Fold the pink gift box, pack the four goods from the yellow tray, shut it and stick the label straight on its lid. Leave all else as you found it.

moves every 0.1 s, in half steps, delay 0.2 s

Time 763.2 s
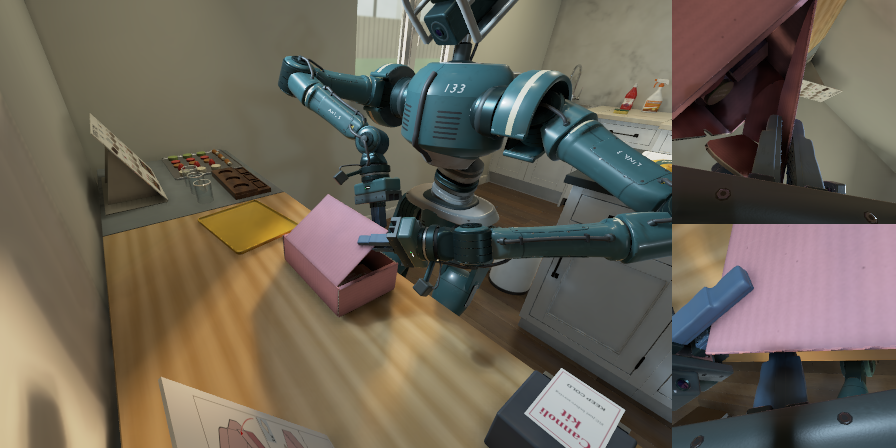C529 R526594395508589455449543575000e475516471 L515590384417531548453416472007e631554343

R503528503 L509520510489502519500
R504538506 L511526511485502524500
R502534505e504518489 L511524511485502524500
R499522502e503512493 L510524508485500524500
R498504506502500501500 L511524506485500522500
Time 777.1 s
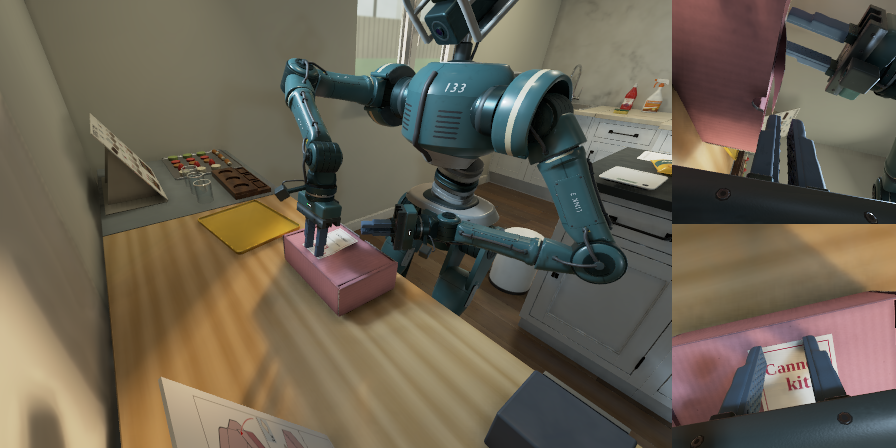C529 R489603397488599492444499583035e477517467 L518599416400500498500400500009e634592374

R532522523
R546522532 L498500499
R547522533
R549524534
R549524534
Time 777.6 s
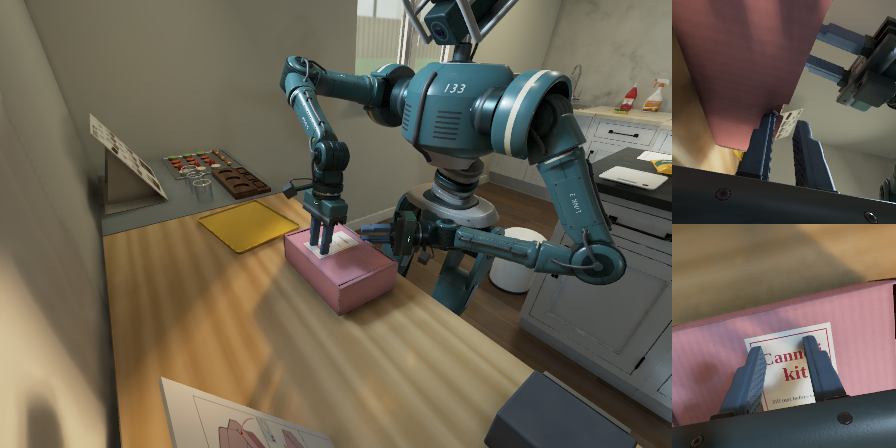C529 R492603400486599491443499582035e476516468 L518603416400500498500400500018e633592374

R547524533e500500500
R547524533e501500498
R549524534e501502498
R549524535e501504496
R549524535503500493500
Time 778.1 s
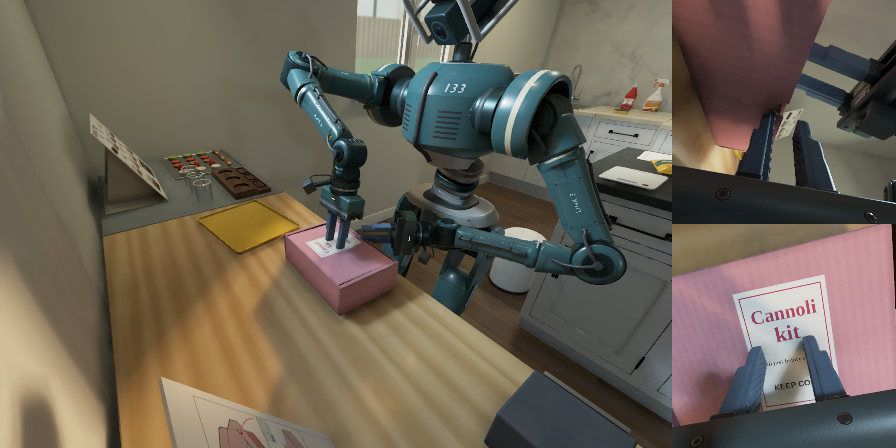C529 R502604406485598491443499582035e477513469 L518603416400501498499400500018e633592374

R547524533
R532524523
hold
R511524511
hold
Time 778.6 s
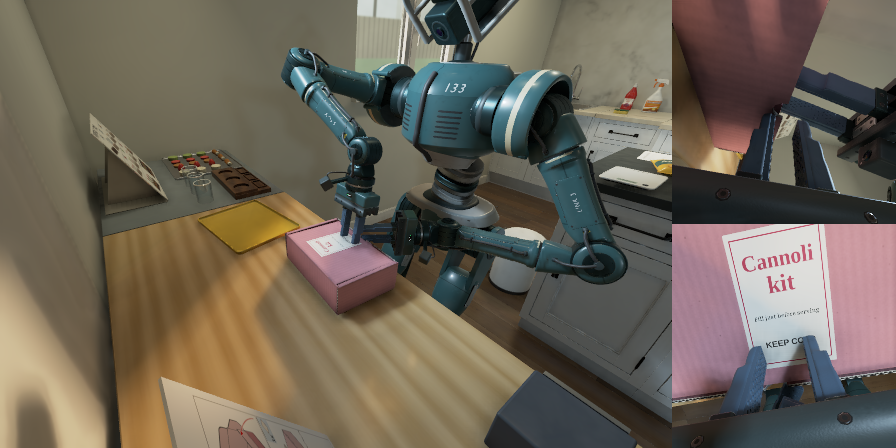C529 R510604412486599491443499582035e478511468 L519603416400501498499400500018e634592374

R507510511502502494514 L499496491500500500513
R504470517 L518480475
R494428521500502496527 L540466457500498500521
R481400527e489440564 L552462447
R474400540498500499522e489440575 L551464438499500502517
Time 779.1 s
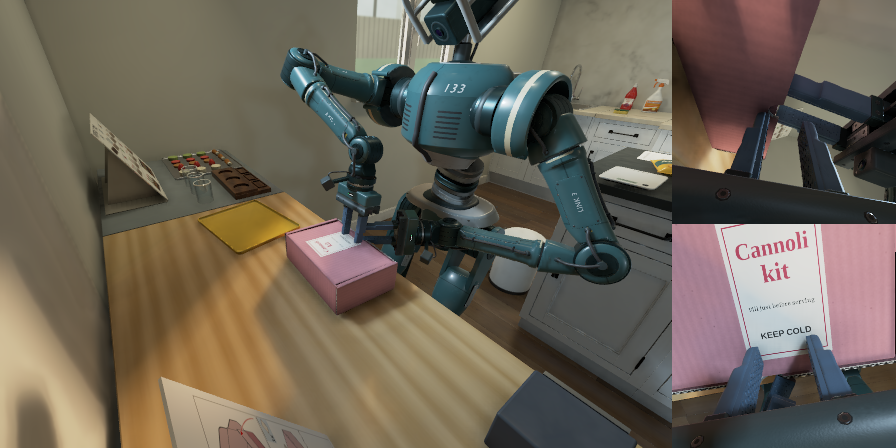C529 R511602414487599493443498582045e477511469 L520601414400501498499400500031e635590372

R468406546e491448582 L549468433
R465410549500500500518 L546468434500500500517
R465410553 L546468434
R470420546 L541472443
R481454527502500501500 L523484466
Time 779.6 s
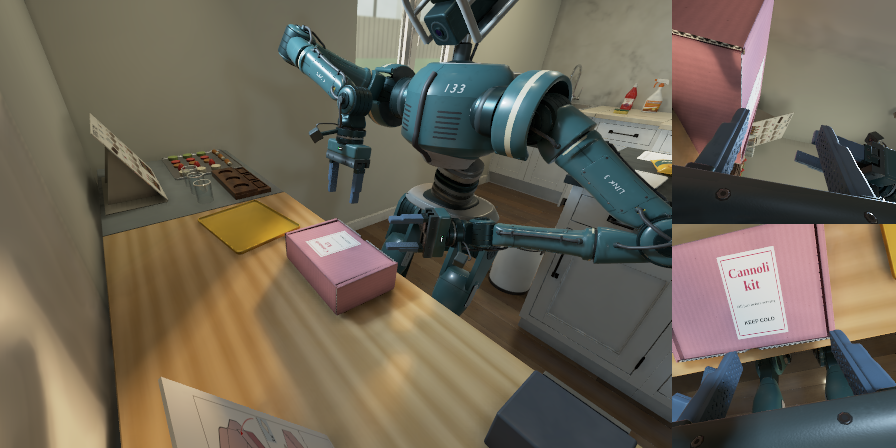C529 R504577424488599491444501583085e474497489 L533592398400501498499400500066e647569359

hold
L501500498
hold
hold
hold
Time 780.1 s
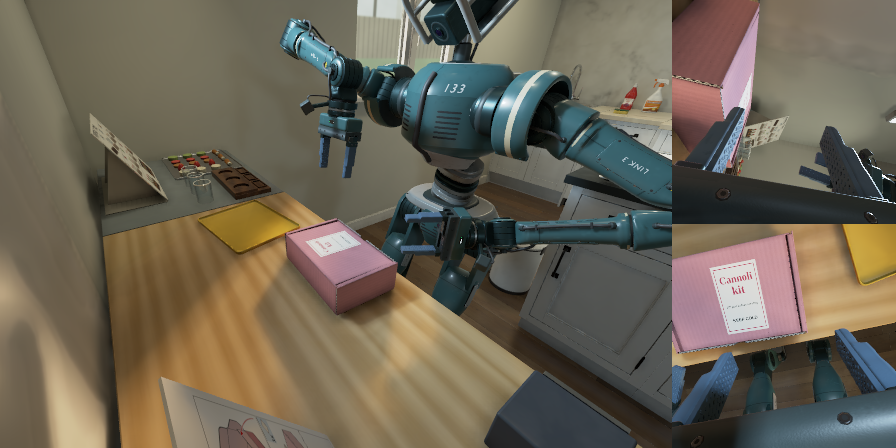C529 R500567430488599492444500583090e474494500 L538588390400501498499400500070e649556353

hold
hold
hold
hold
hold
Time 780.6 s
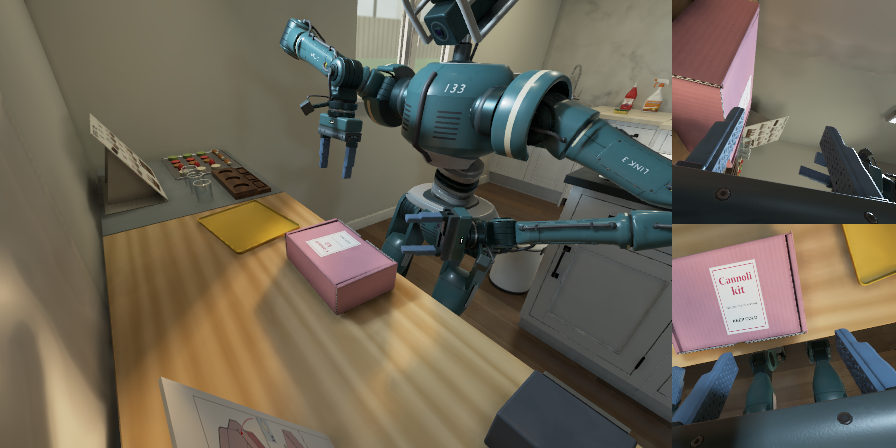C529 R500567430488599492444500583090e474494500 L539588390400501498499400500070e649556353

hold
hold
hold
hold
hold
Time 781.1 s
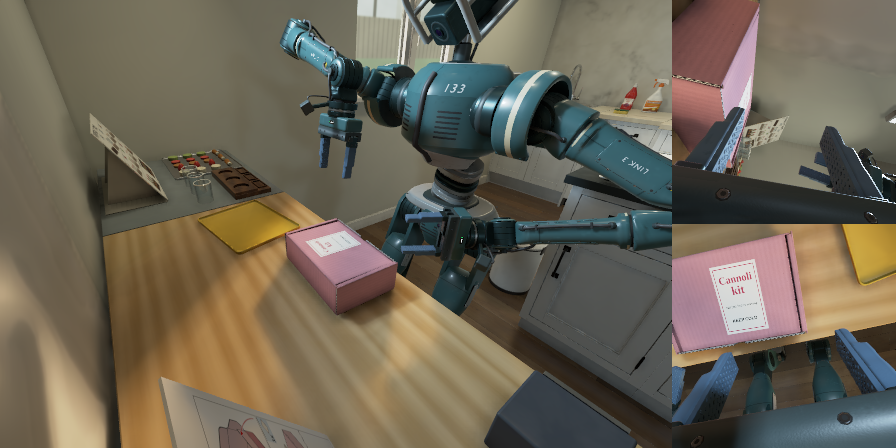C529 R500567430488599492444500583090e474494500 L539588390400501498499400500070e649556353

done
